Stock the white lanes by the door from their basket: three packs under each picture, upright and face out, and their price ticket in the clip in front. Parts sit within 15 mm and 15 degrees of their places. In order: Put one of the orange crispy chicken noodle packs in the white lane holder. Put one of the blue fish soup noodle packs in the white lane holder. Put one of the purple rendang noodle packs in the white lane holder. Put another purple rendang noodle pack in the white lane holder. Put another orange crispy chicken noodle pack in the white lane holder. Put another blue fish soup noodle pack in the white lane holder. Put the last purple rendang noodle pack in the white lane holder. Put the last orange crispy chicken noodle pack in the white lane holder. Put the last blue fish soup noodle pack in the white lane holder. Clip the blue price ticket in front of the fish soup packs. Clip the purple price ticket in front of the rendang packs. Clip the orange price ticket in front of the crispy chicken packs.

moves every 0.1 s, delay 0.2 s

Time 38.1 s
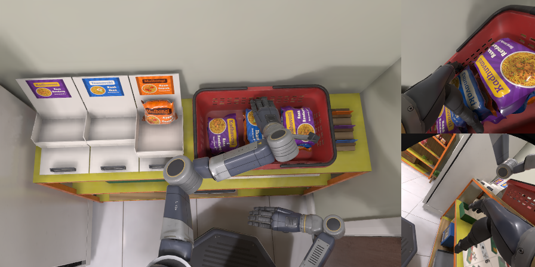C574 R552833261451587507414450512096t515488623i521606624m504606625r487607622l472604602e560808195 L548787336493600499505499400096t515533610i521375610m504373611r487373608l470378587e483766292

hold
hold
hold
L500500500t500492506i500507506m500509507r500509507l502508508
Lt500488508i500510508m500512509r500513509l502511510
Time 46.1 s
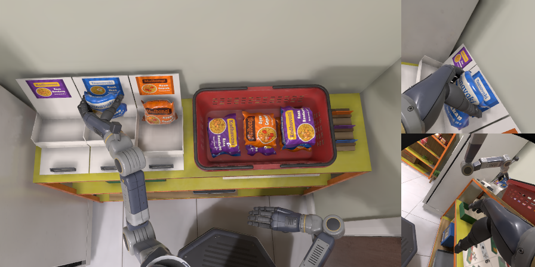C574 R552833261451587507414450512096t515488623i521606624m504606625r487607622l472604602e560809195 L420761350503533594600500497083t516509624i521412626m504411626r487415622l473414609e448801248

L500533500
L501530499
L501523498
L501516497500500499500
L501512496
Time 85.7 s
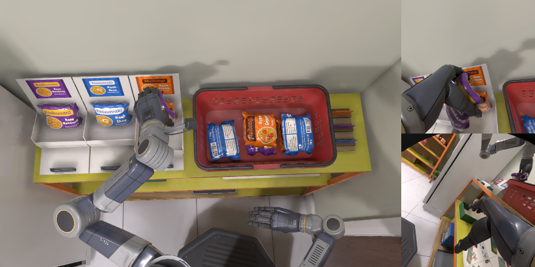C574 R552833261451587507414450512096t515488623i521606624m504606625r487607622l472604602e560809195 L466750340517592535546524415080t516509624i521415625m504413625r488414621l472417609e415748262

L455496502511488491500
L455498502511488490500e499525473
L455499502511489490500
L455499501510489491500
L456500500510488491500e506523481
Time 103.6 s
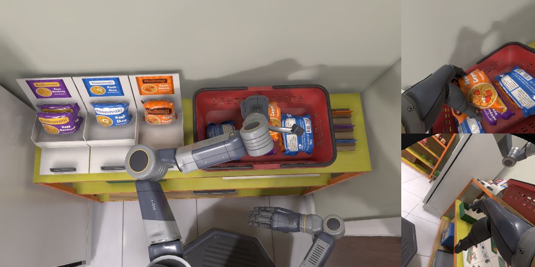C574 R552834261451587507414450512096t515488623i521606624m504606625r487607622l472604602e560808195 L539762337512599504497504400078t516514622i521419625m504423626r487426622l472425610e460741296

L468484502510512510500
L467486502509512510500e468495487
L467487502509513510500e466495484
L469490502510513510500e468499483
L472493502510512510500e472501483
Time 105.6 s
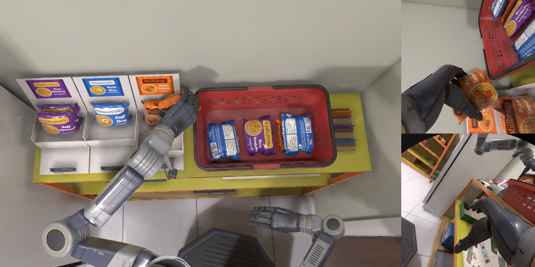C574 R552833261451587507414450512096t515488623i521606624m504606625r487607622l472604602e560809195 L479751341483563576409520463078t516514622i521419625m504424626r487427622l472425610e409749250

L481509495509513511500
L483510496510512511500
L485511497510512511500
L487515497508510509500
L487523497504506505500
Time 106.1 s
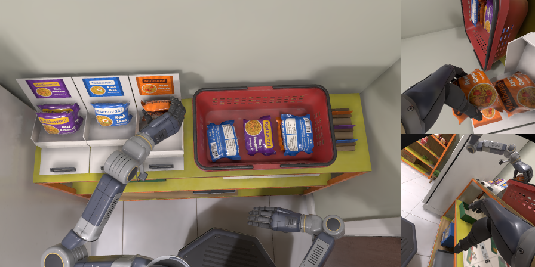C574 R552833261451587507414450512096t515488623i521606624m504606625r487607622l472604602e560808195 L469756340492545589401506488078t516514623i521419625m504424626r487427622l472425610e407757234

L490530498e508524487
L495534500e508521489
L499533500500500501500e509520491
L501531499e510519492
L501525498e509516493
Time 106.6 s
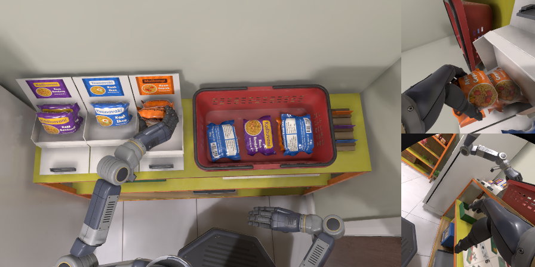C574 R552833261451587507414450512096t515488623i521606624m504606625r487607622l472604602e560809195 L464771340496540592400501496078t516514623i521419625m504424626r487427622l472425610e411770227

L501517497e507511494
L501513497e505508495
L500513497e505508495
L501509498e504506496
L501503498e502503498
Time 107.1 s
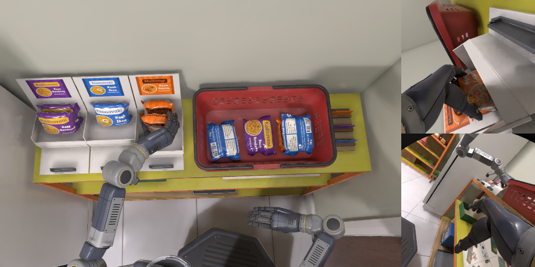C574 R552833261451587507414450512096t515488623i521606624m504606625r487607622l472604602e560808195 L464782339496540592400500496078t516514623i521419625m504424626r487427622l472425610e415778223

Le500500499
hold
hold
hold
hold
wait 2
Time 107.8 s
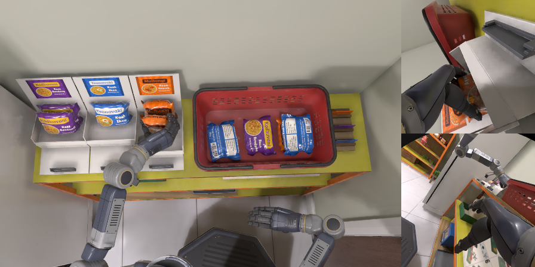C574 R552833261451587507414450512096t515488623i521606624m504606625r487607622l472604602e560808195 L464784338496540591400500496077t515513623i521419625m504424626r487427622l472425610e417780222

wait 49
Rt500498500i500503499m500501500
Rt500491496i500511495m500507497r500504498l500501499
Rt498484491i500517490m500511493r500511494l499507495
Rt501480487i500520485m500519487r500515490l499511492
Rt501484487m500514489r500516488l498519484
Rt504490491i500509491m500510492
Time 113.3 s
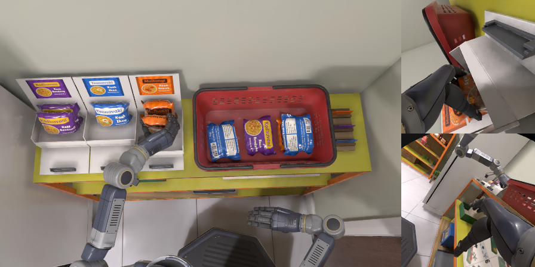C574 R552833261451587507414450512096t514480619i521614621m504612622r487611620l472604602e560808195 L464784338496540591400500496077t515513623i521419625m504424626r487427622l472425610e416780222

Rt502496495i500504495m500506494r500508493l499508492
Rt499499498r500506495l499504495
Rr500504497l499504495
Rm500501499l499503496
hold
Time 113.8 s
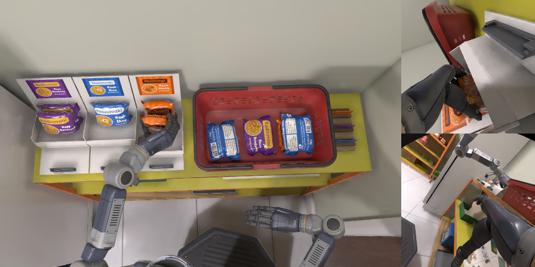C574 R552833261451587507414450512096t517464606i521630607m504629609r487629606l470622587e560808195 L464784338496540591400500496077t515513623i521419625m504424626r487427622l472425610e416780222

hold
hold
hold
hold
hold
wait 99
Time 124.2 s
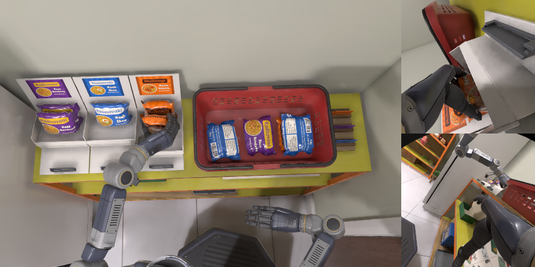C574 R552833261451587507414450512096t515464606i521630607m504630608r487631604l470624585e560808195 L464784338496540591400500496077t515513623i521419625m504424626r487427622l472425610e416780222

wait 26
L500500500
L500500501t501499500i500496500m500492499r500493500l499493499
L501500501t499509496i500476496m500474497r500470498l499476495
L501500501t502517490i500461489m500456489r500458492l496462486
L501500501t501517489r501461488l498467484
L501499501501500500500t499511492i500478489r501475490l501480486
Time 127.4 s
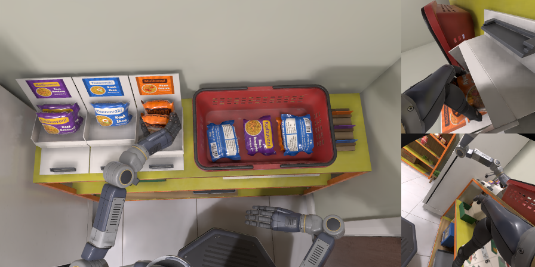C574 R552833261451587507414450512096t515464606i521630607m504630608r487631604l470624585e560808195 L464784339496540591400500496096t514517621i521405624m503407625r487409622l471409607e416780222

L501498501t499505495i501488492m501489494r500487493l503492492
L500496501r500493496
L500494501i500498498l500496496
L501491500i500501501
L501488499i500501501l499496496
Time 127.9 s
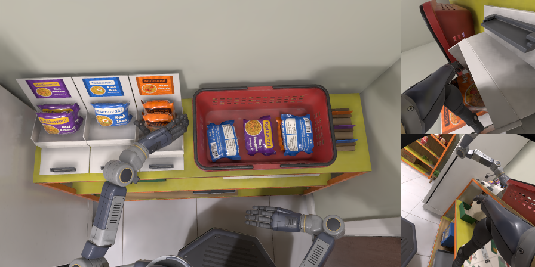C574 R552833261451587507414450512096t515464606i521630607m504630608r487631604l470624585e560808195 L464784340496540592400500496096t515533610i521373609m504374612r488374609l472384593e417780223

L501485498l499496496e493490503
L501479494l499496496e491487501
L501472490e491485499
L501465489e490481500
L501462488e489478501
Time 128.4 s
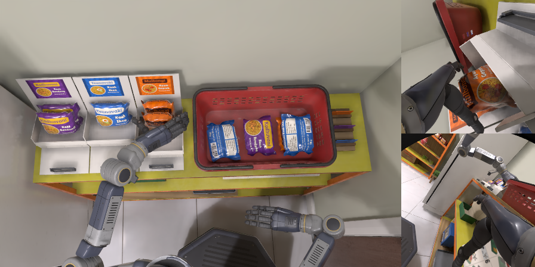C574 R552833261451587507414450512096t515464606i521630607m504630608r487631604l470624585e560809195 L464776339496540592400500496096t515533610i521374610m504373612r488373608l471379588e413775225

L502462484e490479497
L502466481e492482493
L501479486
hold
hold
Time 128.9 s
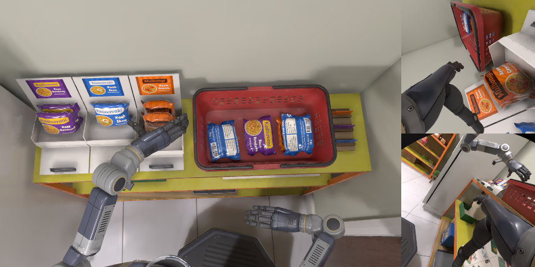C574 R552833261451587507414450512096t515464606i521630607m504630608r487631604l470624585e560808195 L464757332496540592400500496096t515533610i521374610m504373612r488373608l470378587e408764223

hold
L501499499
hold
L501498498
L501498498
hold
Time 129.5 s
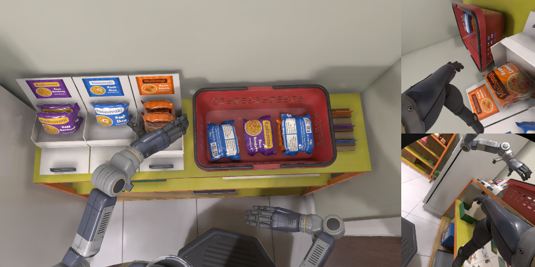C574 R552833261451587507414450512096t515464606i521630607m504630608r487631604l470624585e560808195 L464756331496540592400500496096t515533610i521374610m504373612r488373608l470378587e408764223

hold
B500501500
B498509500
B494523500
B492534499
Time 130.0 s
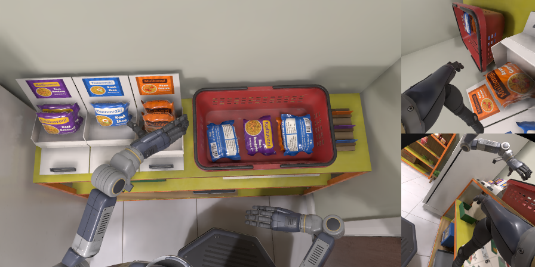C574 R552833261451587507414450512096t515464606i521630607m504630608r487631604l470624585e560808195 L464756331496540592400500496096t515533610i521374610m504373612r488373608l470378587e408764223

B492534499
B494524500
hold
hold
hold
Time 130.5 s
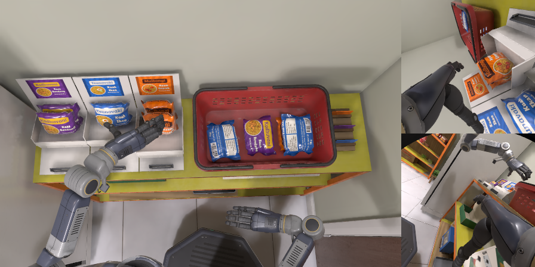C574 R535833260451587507414451512096t515464606i521630607m504630608r487631604l470624585e545808195 L447757331496540592400501496096t515533610i521374610m504373612r488373608l470378587e393764222

hold
hold
hold
hold
hold
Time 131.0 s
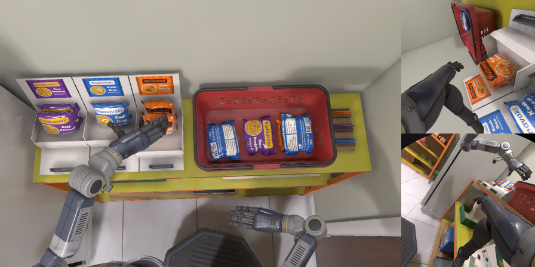C574 R537833260451587507414450512096t515464606i521630607m504630608r487631604l470624585e545808195 L450756331496540592400500496096t515533610i521374610m504373612r488373608l470378587e393764222

hold
hold
R501479505t500505506i500493506m500494506r500493506l502493507e517504498 L503497498494500495500
R501457510t500512510i500488510m500488510r500488510l502489511e535508500 L506494497488500489500
R502450512i500488510m500489510r500488510l502488511 L509492497486499488500
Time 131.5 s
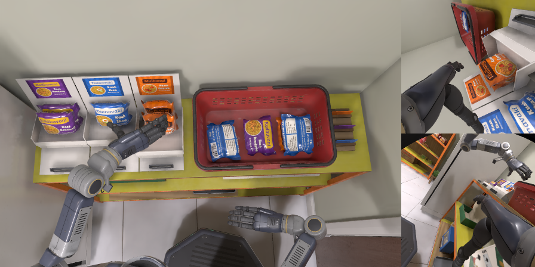C574 R537832260451587507414450512096t515464606i521630607m504630608r487631605l470623585e545808195 L450756330497541591400501496096t515533610i521374610m504373612r488373608l470378587e393764222

R502450512t500509507i500488509m500488509r500488509l500495504 L509493497486499488500
R502450511t500506504i500494504m500495504r500494504l500498501 L508493497487500487500
R501450511i500495503m500495503r500495503l499501499e570493518 L507493497487500487500
R501449511t500504501m500497501 L507493497486499488500
R502449511500500501500t500501501i500496502m500497501 L507493497486499488500e498489509
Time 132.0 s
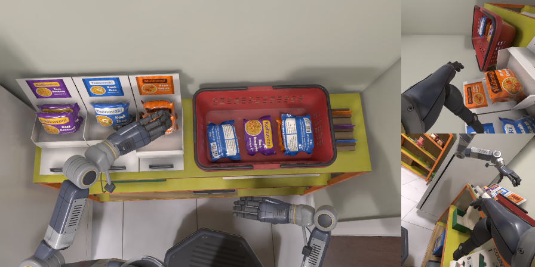C574 R538806267451587507414451512096t515478618i521614620m504615621r487615618l473608600e572811198 L454754329508562578403523492096t515533610i521374610m504373612r488373608l470378587e391758228

R502450513t500506501i500492502m500495501 L507494497486500487500e499492508
R503450514t500499500i500500499m500500501 L507495497486500487500
R505452518500499500500t500501500i500503499m500501500l500502498 L507494498487499488500
R508455523500498498500t500498500 L507494498487499488500
R513463530501496494500 L507495497486500488500
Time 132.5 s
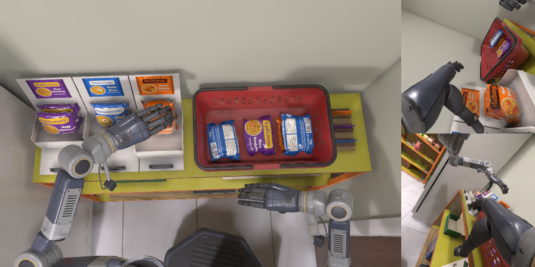C574 R539779275451587507414451511096t515482620i521609621m504611623r487613619l473607600e602801216 L459751327524577559411542482096t515533610i521374610m504373612r488373608l470378587e391754232

R518471536502495491500l499502499e523452546 L507495498486500487500e500497507
R521479540503494489500e516452540 L507495498486500487500
R524485541504495488500l499503498e508455535 L507495497486499488500
R525491541506497486500l499503498e504460528 L506495497487499488500
R526495540507499485500e502463523 L507495497487500488500
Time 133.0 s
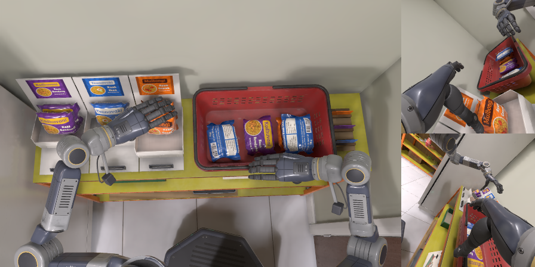C574 R548763294465593505407464502096t515481620i521612621m504612622r487613619l472608600e616777241 L463749326543582538423556468096t515533610i521374610m504373612r488373608l470378587e391753236

R527498539508500485500e501467518 L507495497486500487500
R527500539509500486500e500471514 L507496497486499487500
R528501538510501487500 L507496497486499488500
R527502535510502488500 L507496497486500488500
R517502521507501492500 L507496497487500488500
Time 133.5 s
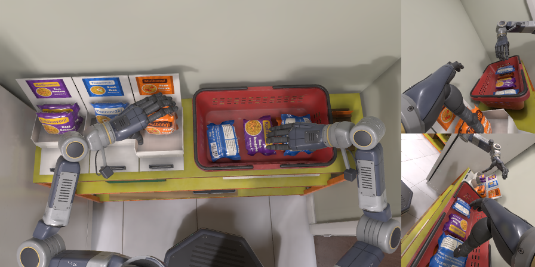C574 R563762317490598518401490497096t515481620i521612621m504612622r487613619l471610598e616757253 L467747324562576518438562452096t515533610i521374610m504373612r488373608l470378587e392754238

L507496497487499487500
R501499499 L507496497486499487500
L507497497486500488500e506515505
L507497497487500488500
L508497497487499488500e508519503
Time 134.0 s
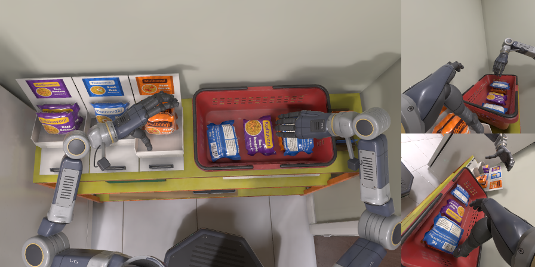C574 R569762325499597525400500498096t515481620i521612621m504612622r487613619l471610598e616752255 L471744323579562500453560435096t515533610i521374610m504373612r488373608l470378587e393758240

L508497497486499488500e508519502
L508497497486500487500
L507497496486500487500
L507497496486499488500e506514497
L508497496487499488500e509518498
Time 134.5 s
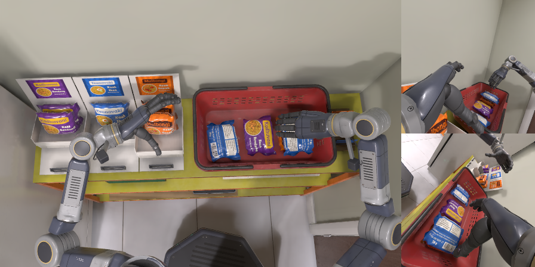C574 R569762325499597526400500498096t515481620i521612621m504612622r487613619l471610598e616752255 L476742321591540487467551420096t515533610i521374610m504373612r488373608l470378587e397767241

L508497496487499487500
L508498496486500487500
L508498496486500488500e508514496
L508497496486500488500e510517496
L508497495487499488500
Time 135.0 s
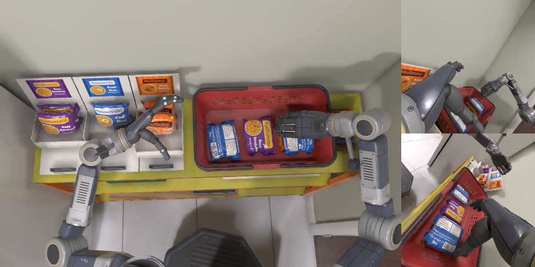C574 R569762325499597526400500498096t515481620i521612621m504612622r487613619l471610598e616752255 L480740320597513481478534409096t515533610i521374610m504373612r488373608l470378587e401775239

L509498496487499488500
L508498496487500488500
L505498497492500493500
hold
L500499499500500500500
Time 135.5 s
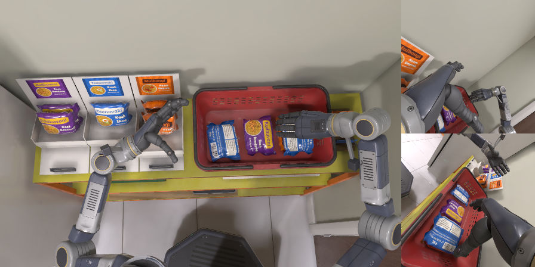C574 R569762325499597526400500498096t515481620i521612621m504612622r487613619l471610598e616752255 L484738318597486482484515402096t515533610i521374610m504373612r488373608l470378587e405782235

hold
hold
hold
L500500498
L500501498
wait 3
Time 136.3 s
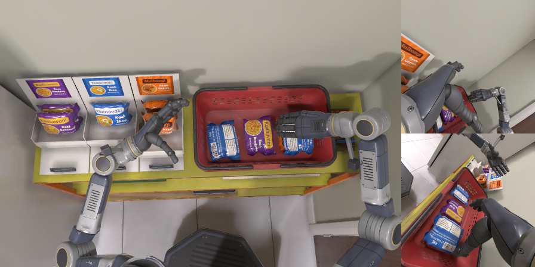C574 R569762325499597526400500498096t515481620i521612621m504612622r487613619l471610598e616752255 L484738318597486482485514402096t515533610i521374610m504373612r488373608l470378587e405783235

R506520501497499500500 L500499499
R511541503494498500500
R511548504493498499500
R508544503495498499500e496513499
R504540500497499500500e498513496
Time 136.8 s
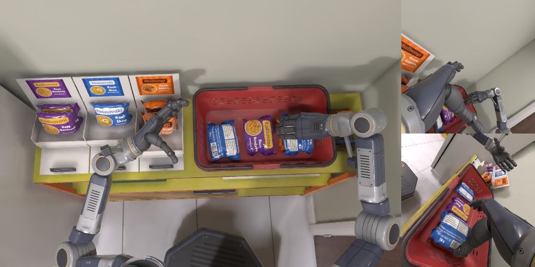C574 R572774326499598520400500496096t515481620i521612621m504612622r487613619l471610598e615756255 L484738318597486483485514402096t515533610i521374610m504373612r488373608l470378587e405783235

R502535499
R501525499
R501516499
R500507499
hold
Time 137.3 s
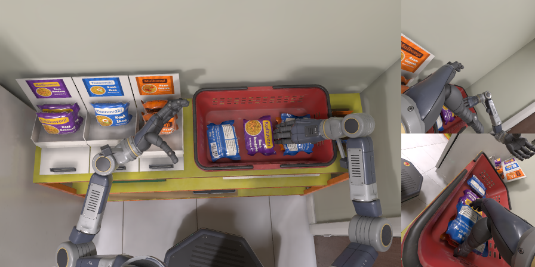C574 R574792327499599516400500495096t515482620i521612621m504612622r487613619l471610598e613764253 L484738318597486482485515402096t515533610i521374610m504373612r488373608l470378587e405783235

hold
R501500499t500498499
hold
hold
Rt500502501i500495503m500496502r500496502l501493505
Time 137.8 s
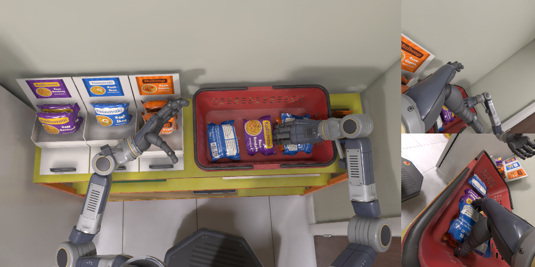C574 R574793327499599516400500495096t515483620i521612621m504612622r487613619l471610598e613765252 L484738318597486482485514402096t515533610i521374610m504373612r488373608l470378587e405783235

R500500499t500510504i500487504m500488503r500487503l501487508
Rt500510504i500486504m500488503
R499499498t500509503i500489502m500489501r500490501l500492504
R498499498t500507502i500492501r500494500
Rt500499499m500495500r500495500l500497501
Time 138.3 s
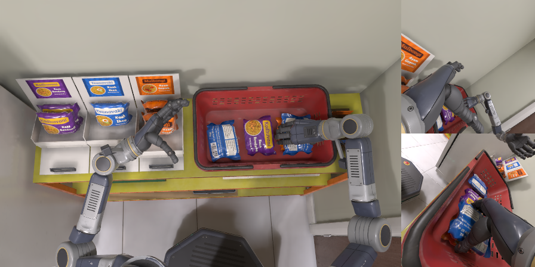C574 R574793327499599516400500495096t515489623i521601625m504602625r487601621l472598605e613765252 L484738318597486482485514402096t515533610i521374610m504373612r488373608l470378587e405783235

R499499499t500496499i500497501m500499501r500495500
R499498499t500506502i500492500m500494500r500490500l500493503
Rt500513504i500489501m500493500
Rt500517505i500489501m500493500
R500499499
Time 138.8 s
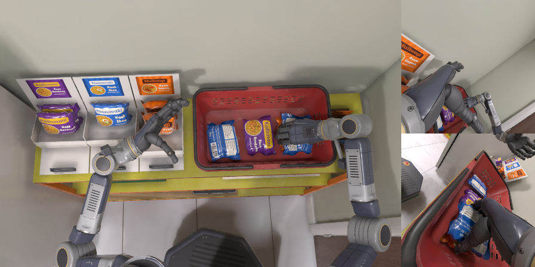C574 R573793327499599516400500495091t515488623i521594625m504595625r488591621l472593608e613765252 L484738318597486482485514402096t515533610i521374610m504373612r488373608l470378587e405783235

R500499499t500513503i500492500m500497500l501498500
R500499499
R500498499r500498500
Rt500511502i500493500m500498500r500497500l500498500
R500498499
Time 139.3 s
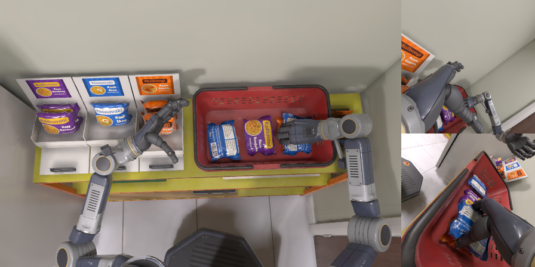C574 R573793327499599516400500495079t515495625i521590625m504589625r488588621l473589609e613765252 L484738318597486482485514402096t515533610i521374610m504373612r488373608l470378587e405783235

R500497499m500498500
R500496498t500510501
R500494498r500498500l500499500
R501492499t500510501i500493501m500498500l500498500
R500490499r500497500
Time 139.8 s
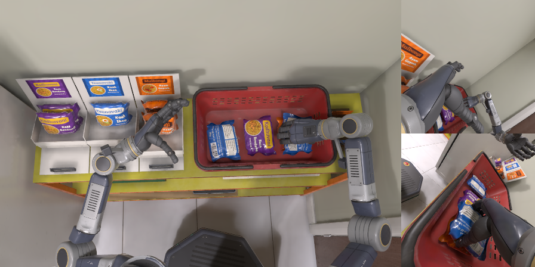C574 R573792326499599516400500495075t516498626i521588625m504588625r488586621l472588609e613764253 L484738318597486482485514402096t515533610i521374610m504373612r488373608l470378587e405783235

R500488499t499505500i500495500r500497500l500497500
R500485499t499499500i500499500r500497500
R500483499t499495499i501502500m500501500
R500488499i501501500r500497500l500498501
hold
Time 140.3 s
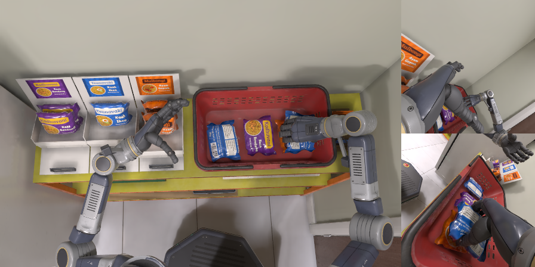C574 R573785327499599516400500495071t516499626i520585626m504586625r488584621l472585609e613762254 L484738318597486482485514402096t515533610i521374610m504373612r488373608l470378587e405783235

Rt499503500m500499500
Ri500499500m500499500
hold
Rt499502500
hold
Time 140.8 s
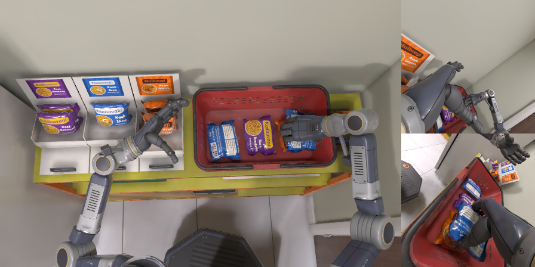C574 R573783327499599516400500495075t516496624i521585626m504587625r488583621l472584610e613760254 L484738318597486482485514402096t515533610i521374610m504373612r488373608l470378587e405783235

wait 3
Rt500502500
hold
Rr500498500
Rl500499500
hold
hold
R500481498r500498500l500499500
R500462498e502477508
R496455498e500473510
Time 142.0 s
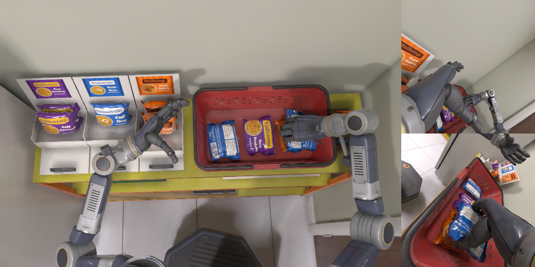C574 R573783326499599516400500495075t516496624i521585626m504586625r488582621l472583609e613760254 L484738318597486482485514402096t515533610i521374610m504373612r488373608l470378587e405783235

R492459497500500501500e497478509
R486466496501500506500e497489505
R481475495502501512500e498503501
R476482494503501517500e498514498
R472486493503501518500
